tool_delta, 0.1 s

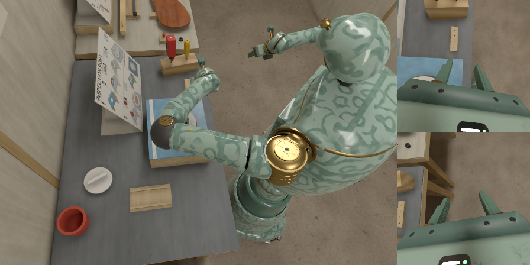R 357 923 989, -21 82 54, 94 1 35, 68. L 78 879 725, 0 83 56, 100 1 -2, 50. Base. Camera 1091, 6 87 49, 100 -7 0

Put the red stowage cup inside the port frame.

R500499500500500500500 L500499500500500500500 B504505450
